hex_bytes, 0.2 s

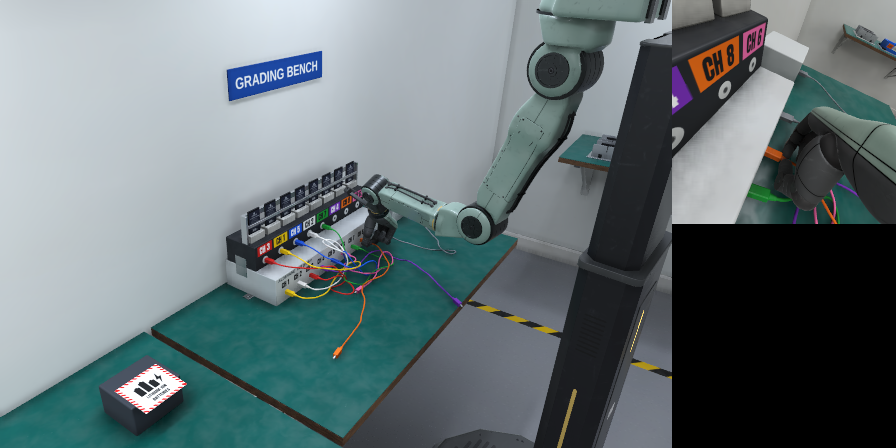R 121 841 1531, -29 96 -2, 62 21 75, 0, tips 21 46 127, 25 66 130, 8 52 82, -13 50 72. Base. Camera 860, 1 45 90, 100 -2 0

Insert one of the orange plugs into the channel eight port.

800800800800800800ED67F879381F7E587E81D8007FB8288007F1823800800800
